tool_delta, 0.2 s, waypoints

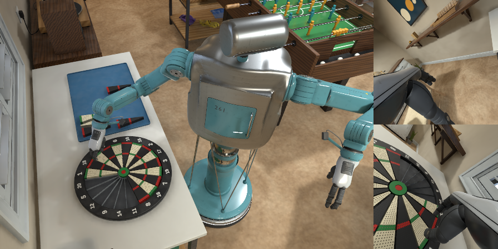R -364 1071 771, -11 99 3, -28 -1 -96, 22, tips 15 20 124, 15 73 125, 6 43 70. L 514 878 498, 0 100 0, 31 0 95, 96, tips 15 12 123, 21 -106 124, 4 -106 125. Base. Camera 1149, 2 74 67, 100 -3 0

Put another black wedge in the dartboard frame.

R466383502508502570499t500500500i500500500m500500503 L500501500 B499500500
